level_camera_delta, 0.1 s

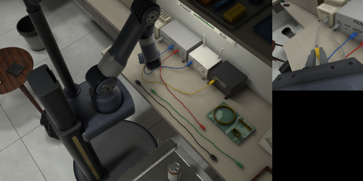R -57 1322 1127, -16 62 77, 98 1 19, 15. Camera 1418, -7 83 55, 100 9 0

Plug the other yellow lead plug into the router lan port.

R532499479500519499485
